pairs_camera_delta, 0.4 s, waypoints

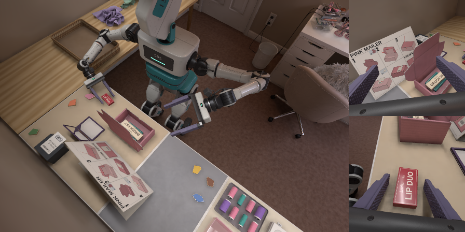R -452 -118 1305, 53 81 23, -73 58 -36, 76. L -18 16 848, -91 35 22, -22 -86 45, 128. Base. Camera 1132, 6 -48 -88

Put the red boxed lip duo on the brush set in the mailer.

R: position x=+0 y=+0 z=+0 grip=-40 | L: position x=+0 y=+0 z=+0 | base forward=+0 left=+0 turn_left=+0.0
